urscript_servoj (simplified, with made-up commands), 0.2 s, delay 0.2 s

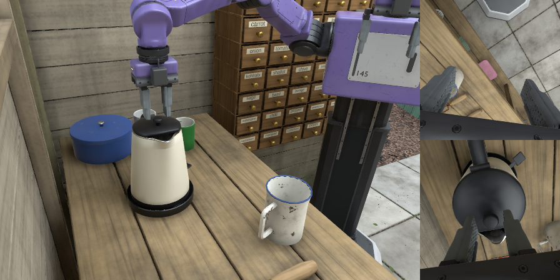R joints 132 29 -9 50 140 92 84, 575 -536 1057, 0 0 -100, -69 72 0, 38. L joints 152 6 69 91 3 -102 100, 355 -56 1204, 0 0 -100, 0 100 0, 94. Torso joints 750. Camera 1189 -200 1360, -83 -27 -48, -33 95 3
right: servoj([2.3044, 0.5037, -0.1503, 0.8742, 2.4441, 1.6088, 1.4608])
right: rq_move(152)
left: servoj([2.6465, 0.1131, 1.1971, 1.5805, 0.0543, -1.7861, 1.7497])
left: rq_move(0)
set_torso([0.750])

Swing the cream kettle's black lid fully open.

right: servoj([2.2936, 0.5155, -0.1379, 0.9068, 2.4532, 1.5506, 1.4928])
